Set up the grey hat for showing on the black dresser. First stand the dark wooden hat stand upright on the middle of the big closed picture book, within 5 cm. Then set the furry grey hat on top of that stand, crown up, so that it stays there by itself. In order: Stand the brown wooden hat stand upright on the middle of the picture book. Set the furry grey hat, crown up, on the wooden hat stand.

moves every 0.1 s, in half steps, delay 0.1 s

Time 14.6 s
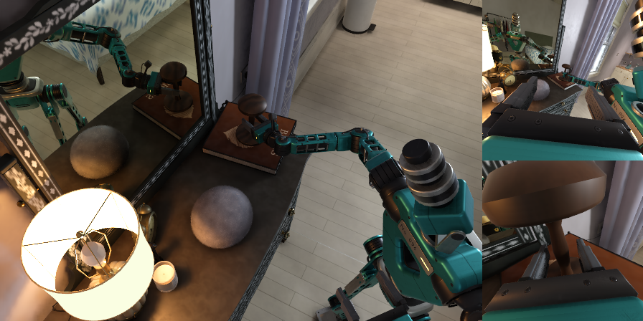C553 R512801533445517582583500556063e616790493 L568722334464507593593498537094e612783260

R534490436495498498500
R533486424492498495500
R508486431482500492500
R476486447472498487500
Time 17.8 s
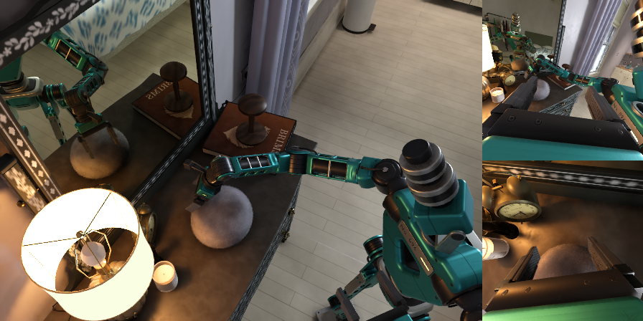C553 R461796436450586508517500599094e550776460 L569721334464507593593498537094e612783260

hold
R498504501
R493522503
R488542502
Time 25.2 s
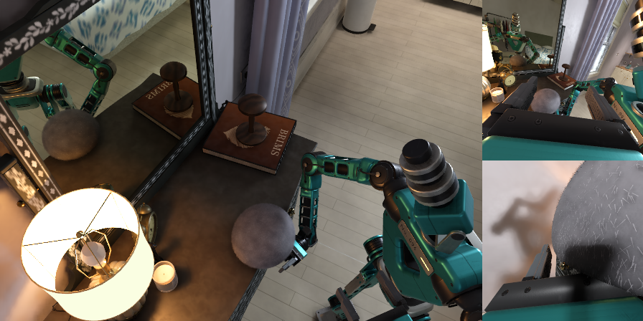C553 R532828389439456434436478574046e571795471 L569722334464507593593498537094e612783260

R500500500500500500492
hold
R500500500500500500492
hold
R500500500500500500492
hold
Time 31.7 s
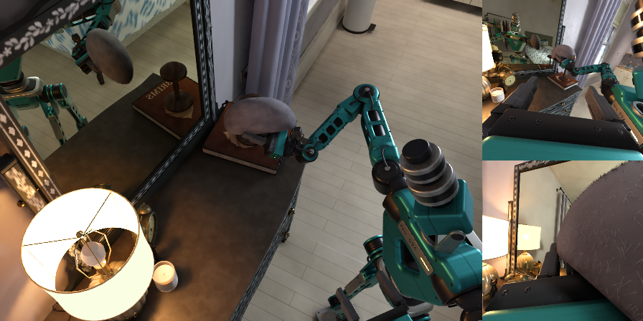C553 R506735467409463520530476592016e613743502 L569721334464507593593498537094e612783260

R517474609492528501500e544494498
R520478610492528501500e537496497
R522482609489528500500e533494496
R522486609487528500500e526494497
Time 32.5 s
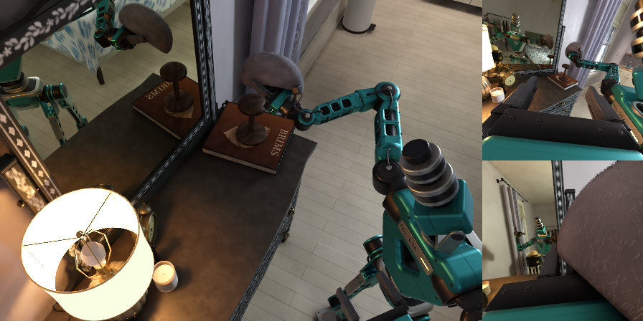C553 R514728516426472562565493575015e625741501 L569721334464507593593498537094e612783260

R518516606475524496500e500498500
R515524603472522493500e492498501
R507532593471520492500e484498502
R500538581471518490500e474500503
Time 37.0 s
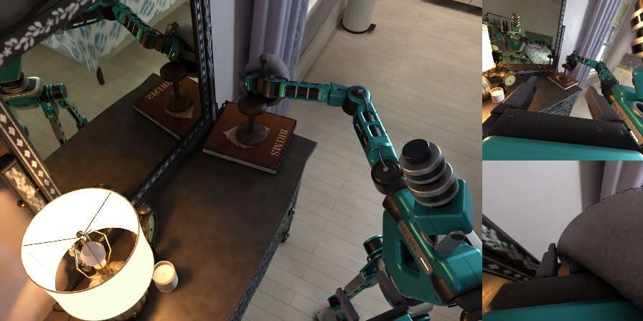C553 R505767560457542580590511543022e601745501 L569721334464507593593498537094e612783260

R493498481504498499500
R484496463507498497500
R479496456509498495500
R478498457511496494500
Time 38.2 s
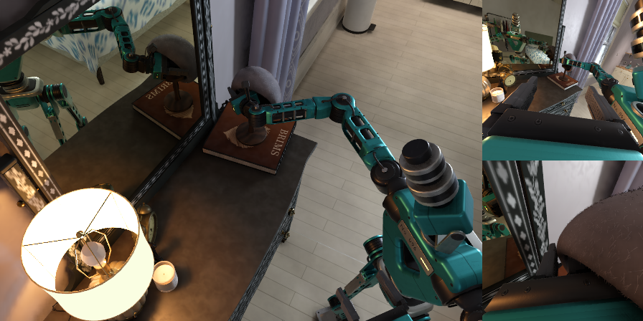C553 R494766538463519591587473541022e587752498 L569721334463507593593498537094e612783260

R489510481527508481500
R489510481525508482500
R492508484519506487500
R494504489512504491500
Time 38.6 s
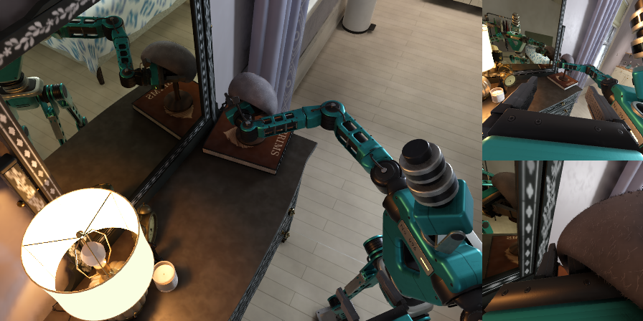C553 R492768534470506595585456529022e581758495 L568722334464507593593498537094e612783260

R499500496507502495500
R499500498
hold
hold
R499506496507500495500
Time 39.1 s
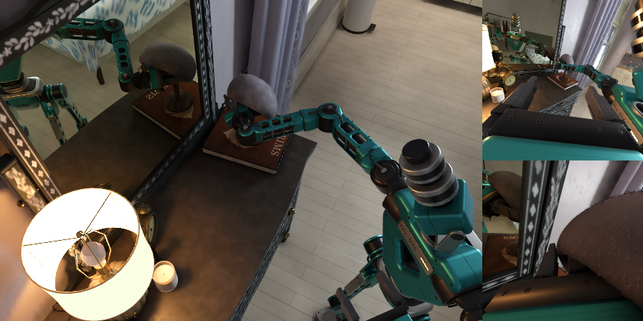C553 R492769534471503596584454527022e580758494 L569721334463507593593498537094e612783260

R497514493515500490500
R494522489522500483500
R493526486527498481500
R493530488531496480500
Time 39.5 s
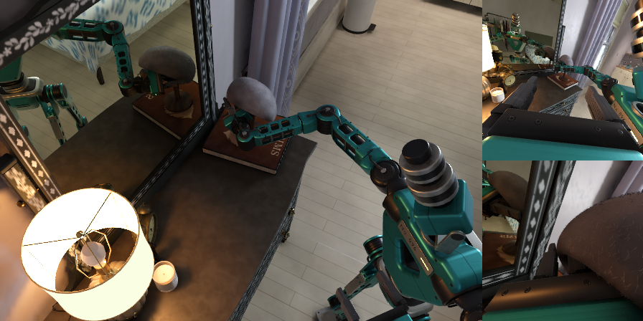C553 R491772532471493595580444520022e577761492 L569721334464507593593498537094e612783260

R495532491532496477500
R496536495530496478500
R497538497528494477500e496510495
R501540502527490475500e500504500
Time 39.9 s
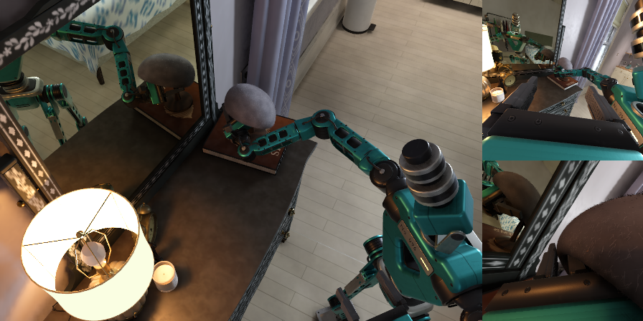C553 R490780530465476591569428507022e576765491 L568721334464507593593498537094e612783260

R507542506523488475500
R515546505511490477500
R520546501501494480500
R522538500493500488500
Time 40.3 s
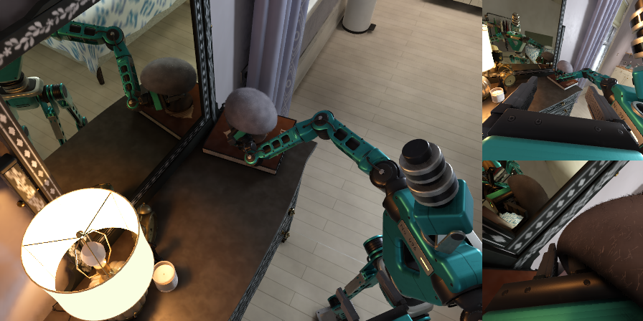C553 R492790531454471584555417502022e579765492 L569721334464507593593498537094e612783260

R523528498488504496500
R519520495487506500500
R518516496490506502500
hold
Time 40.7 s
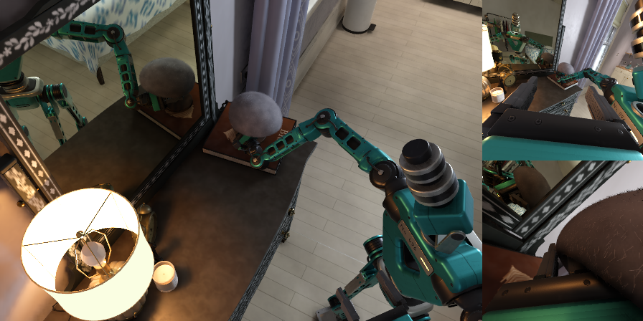C553 R496796530455479587553415507021e580764493 L569721334464507593593498537094e612783260

R504502499498502501500
hold
hold
R500500500500500500518
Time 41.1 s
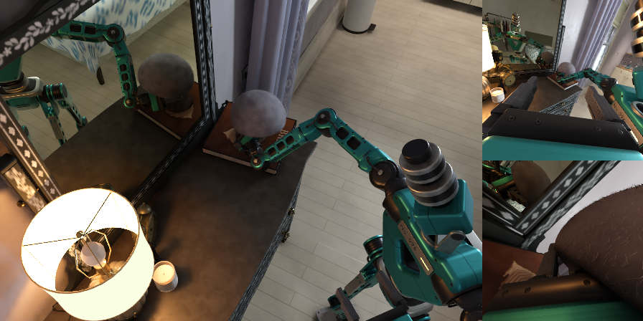C553 R497796530456480588554416508022e580764493 L569721334464507593593498537094e612783260

hold
hold
hold
hold
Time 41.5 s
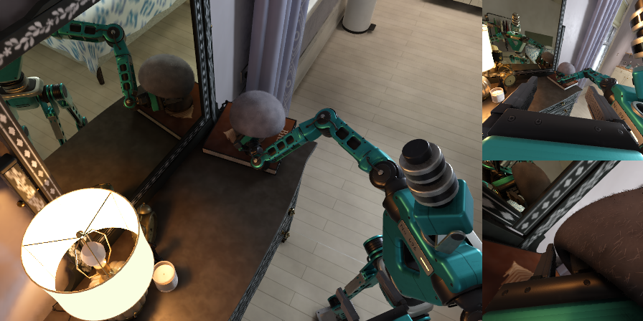C553 R497796530456480588554416508038e580764493 L569721334464507593593498537094e612783260

hold
R499500498501500502500
R497504497496500508500
R495508498490500512500
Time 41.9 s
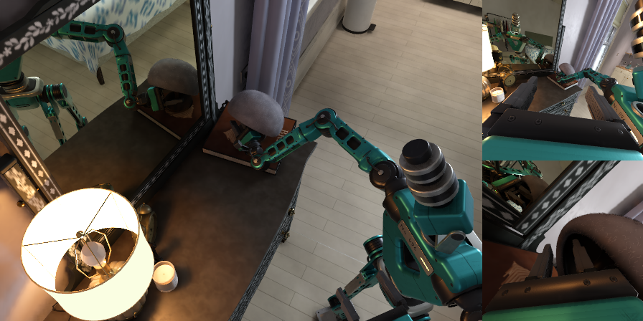C553 R497797530457480588555417508040e579765493 L569721334464507593593498537094e612783260

R492510495485498518500
R488512492481496524500
R486514492481496529500
R487514494481496529500
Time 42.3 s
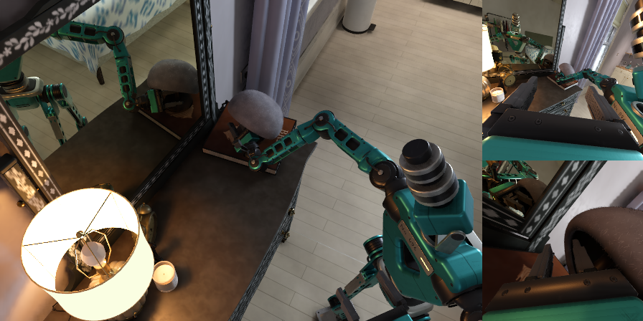C553 R495799529458484589567428519040e578767492 L569721334464507593593498537094e612783260

R488516492478496527500
R488514492478496527500
R488514490479496529500
R488516490479496529500
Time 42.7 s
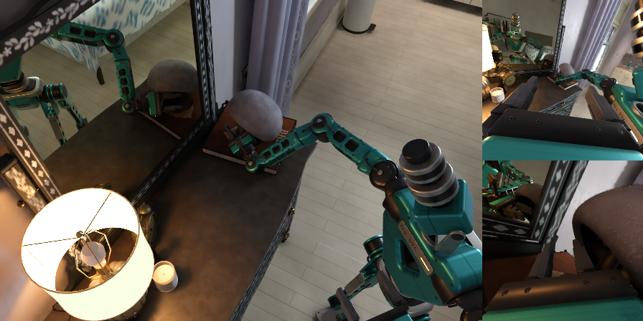C553 R492802527458490590579448531040e576769490 L569721334464507593593498537094e612783260

R493516488478498527500
R497516486477500525500
R499518481475500524500
R502520478474500522500
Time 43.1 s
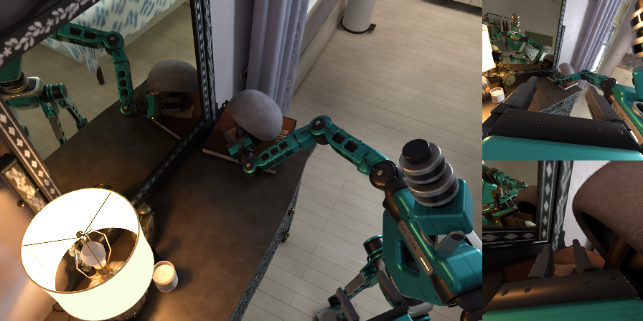C553 R491806524458497591588472539040e575770489 L569721334464507593593498537094e612783260

R505520474474500522500
R506518470474500521500
R504512454476500515500
R501508435478502508500
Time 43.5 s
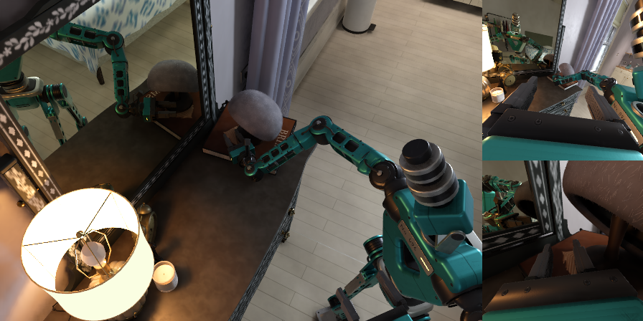C553 R492810517458509590590495543040e576770490 L569721334464507593593498537094e612783260

R499498423480502499500
R498488420483500494540
R497476422479500491500
R495470429477500489500
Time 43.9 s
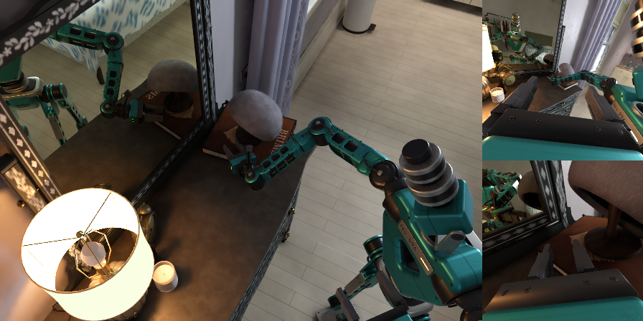C553 R492809500458523588590500543046e574770488 L569721334464507593593498537094e612783260

R495472446479500491500e485488493
R496478465486500492500
R496488484492500496500
hold
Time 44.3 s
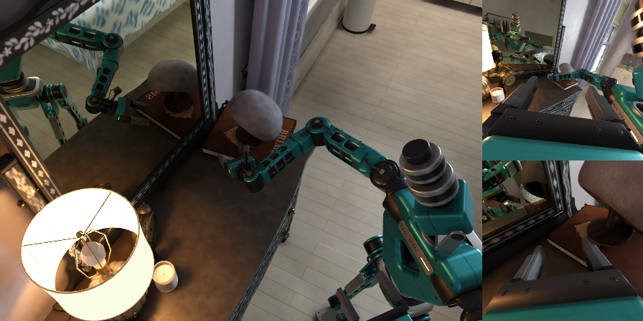C553 R491803490460537584590500543080e571769487 L569721334464507593593498537094e612783260

hold
hold
R522504500502496506495
R546508498502492512500
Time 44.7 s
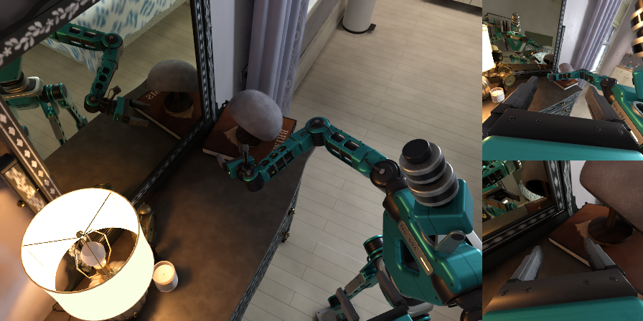C553 R493803490459537583590501544080e573768488 L568722334464507593593498537094e612783260

R567512496504486518500
R581516495507482523495
R592518495505482524500
R595516497505482524495
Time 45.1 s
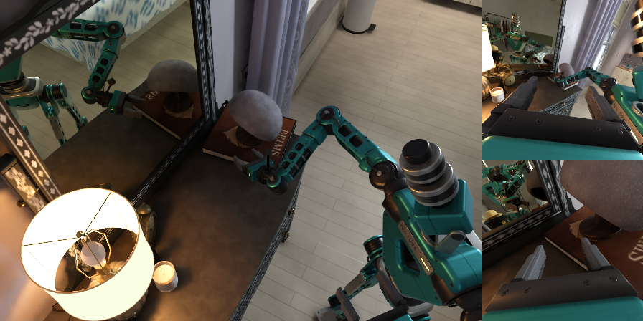C553 R511807489444526578582514555070e584760496 L569721334464507593593498537094e612783260

R595512503507480523500
R595506509508478521495
R596500517509478518500
R596494524510478515495
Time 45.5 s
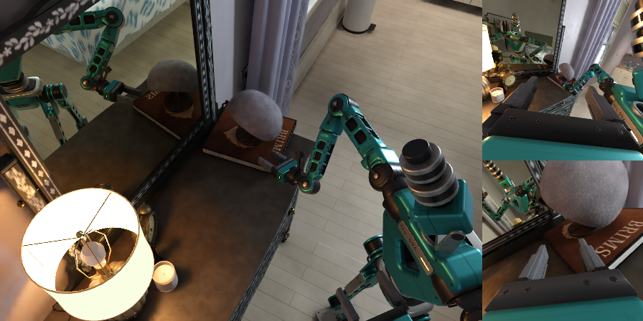C553 R532808491428512568569523569060e593748500 L569721334464507593593498537094e612783260

R592490530511478511500
R589486537511476507495
R581484546512474504500e518448496
R574482556513474500495e510450492
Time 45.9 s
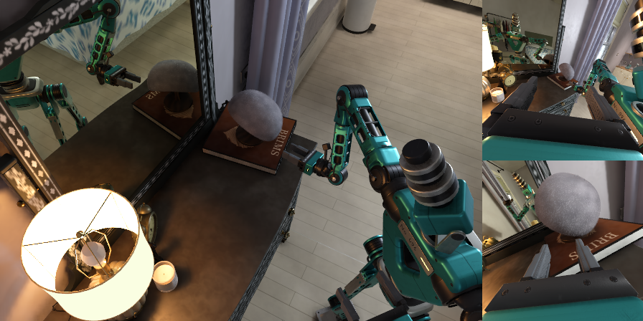C553 R551805499416502554553520582050e597736499 L569722334464507593593498537094e612783260

R565484565512472493500e502454489
R554486571513470489495
R538490573509472484500
R521494573508474480495
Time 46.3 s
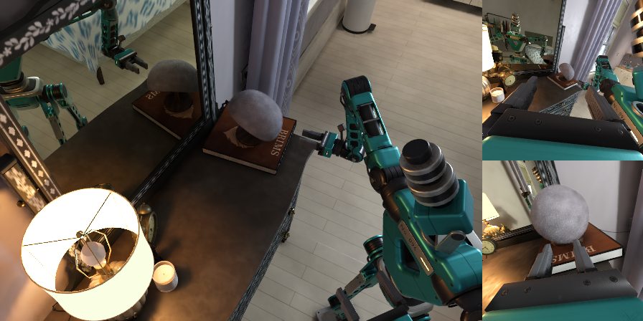C553 R563802514406506534534510593040e597727497 L569721334464507593593498537094e612783260

R508498572507474478500
R499504571506476476495
R485512570504478475500
R475518565503478473495
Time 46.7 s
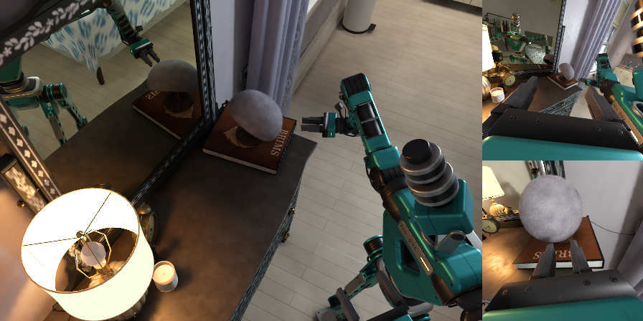C553 R563803530404521515516501599031e595726495 L569721334464507593593498537094e612783260

R467522561500480472500
R462526559500480470495
R460528558500480470500
R458530554498482473495
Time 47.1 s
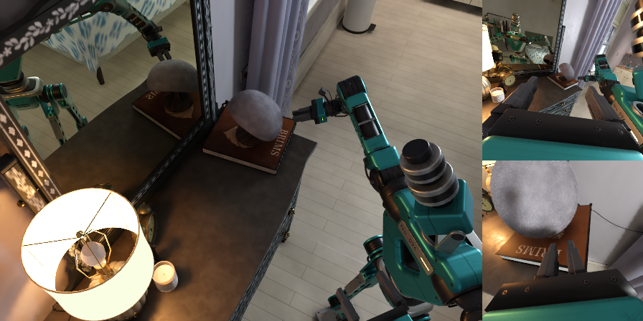C553 R555808543409542500499499600021e592730496 L569721334464507593593498537094e612783260

R454534536499486479500
R453536517501490485495
R461534499
R471526492499500498497
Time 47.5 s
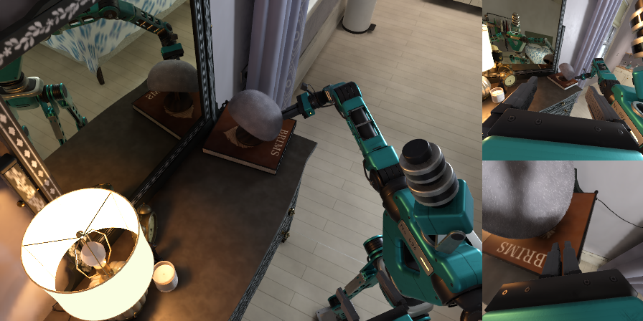C553 R545816548416553492491500600011e591738498 L568722334464507593593498537094e612783260

R484514491
R494504496500500500497
hold
R500500500
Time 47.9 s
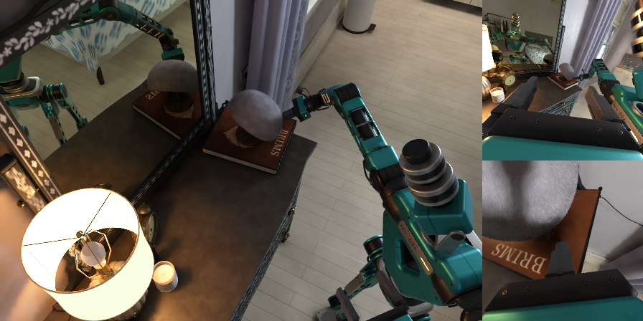C553 R543818547416553492491500600000e591738498 L569721334464507593593498537094e612783260

hold
R489502493
R479504489
R472502487
R474502486
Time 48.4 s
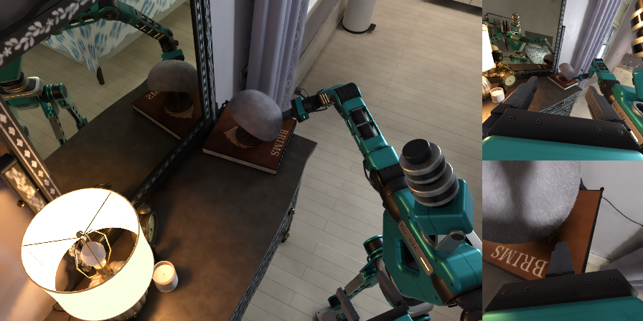C553 R540818545416553492491500600000e591737497 L569721334464507593593498537094e612783260

R477498489
R482492492
R493484498
R504476505
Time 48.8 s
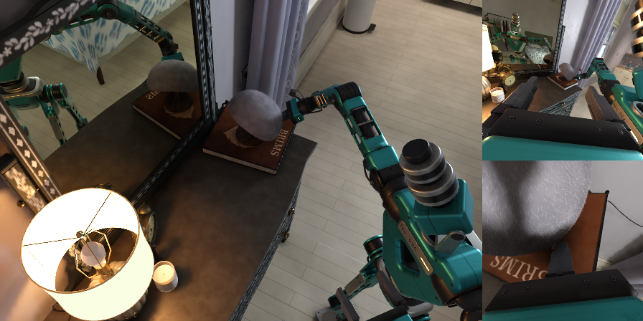C553 R535817543416553492491500600000e590735497 L569721334464507593593498537094e612783260

R509470507
R509470507
R509472507
R507472508
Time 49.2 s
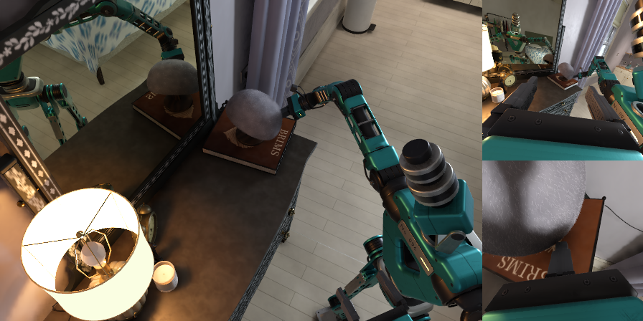C553 R537811545416553492491500600000e590731496 L569721334464507593593498537094e612783260

R505470507
R502470506
R501470504
R501470502
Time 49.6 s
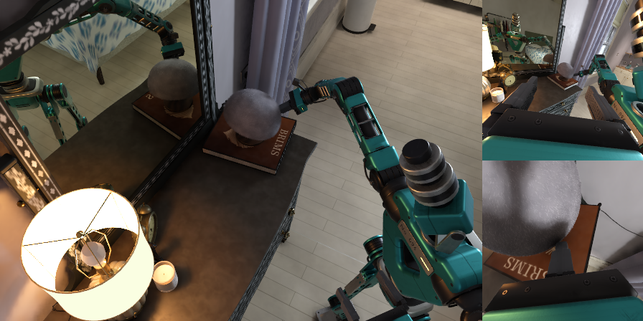C553 R538805546416553492491500600000e590727494 L569721334464507593593498537094e612783260

R498470501
R498474501
R500484500
R500496500
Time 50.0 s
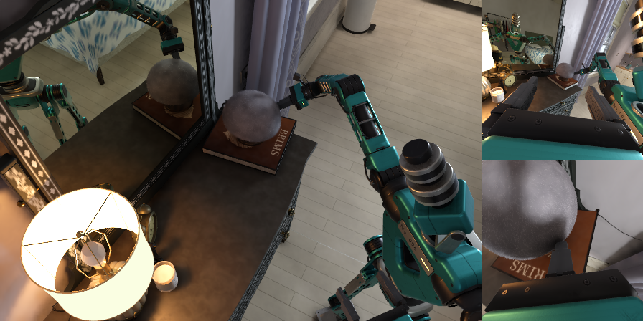C553 R538799547416553492491500600000e590724493 L569721334464507593593498537094e612783260

hold
hold
hold
R508500504
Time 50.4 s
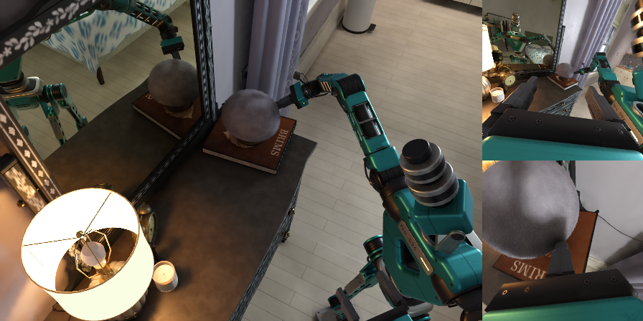C553 R538798547416553492491500600000e590724493 L569721334464507593593498537094e612783260

R514500510
R518498513
R521494511500500500540
R534486511500500500540
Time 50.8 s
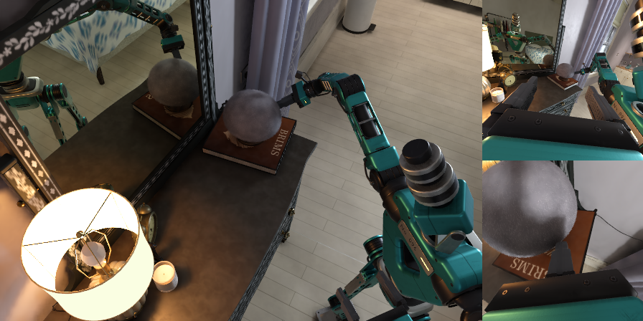C553 R541798549416553492491500600000e590725494 L569721334464507593593498537094e612783260

R547478506500500500540
R560472488500500500540
R569472472500500500540
R570470465500500500540
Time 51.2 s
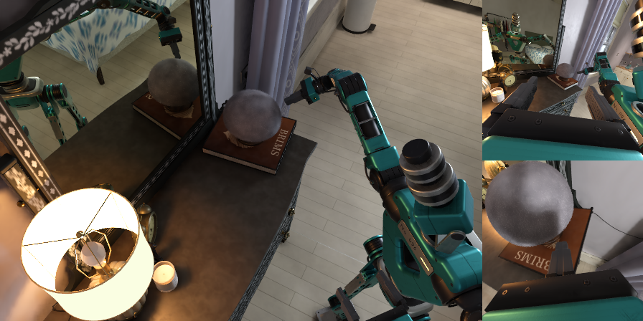C553 R553793548416553492491500600000e592720492 L569721334464507593593498537094e612783260

R567472467500500500540
R550478475500498500540
R533486481500498500540
R517494489500500500540
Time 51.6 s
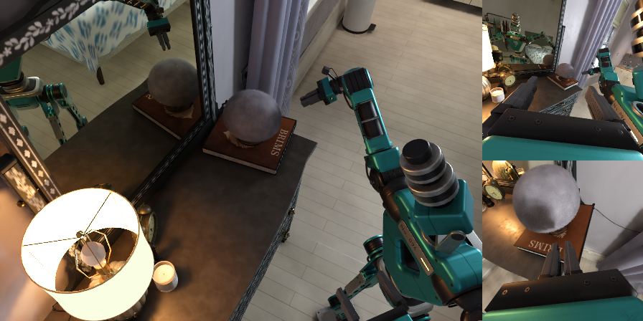C553 R565788542416553492491500600021e594714490 L569721334464507593593498537094e612783260

R506498498500500500540
R500500500498500501540
R500502500498500501537
hold
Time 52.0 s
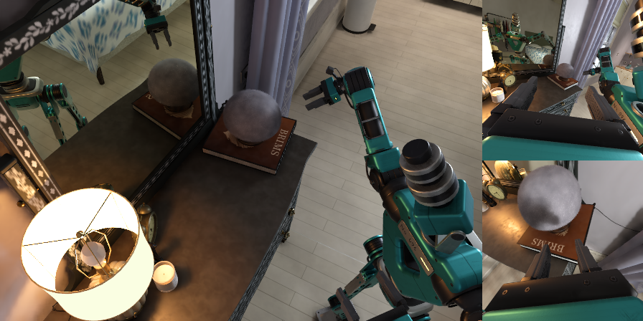C553 R567787541415553492491500600057e594714490 L569721334464507593593498537094e612783260

hold
hold
hold
hold
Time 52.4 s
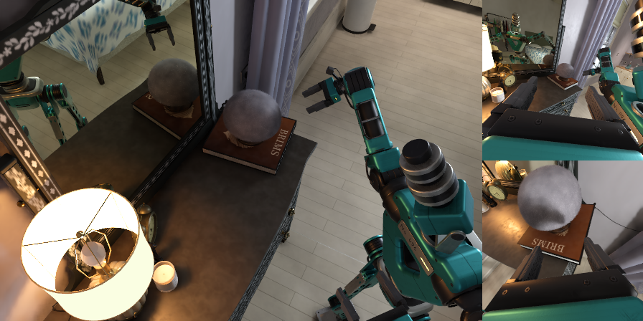C553 R567787541415553492491500600081e594714490 L569721334464507593593498537094e612783260

hold
hold
hold
hold
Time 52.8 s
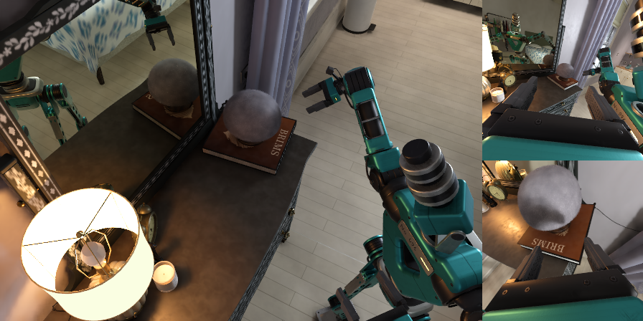C553 R567787541415553492491500600081e594714490 L569721334464507593593498537094e612783260

hold
hold
hold
hold
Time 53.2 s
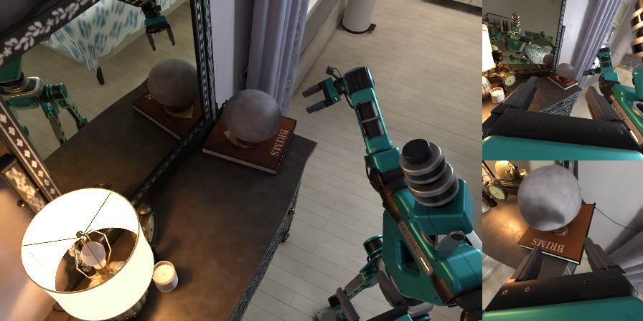C553 R567787541415553492491500600081e594714490 L569721334464507593593498537094e612783260

done
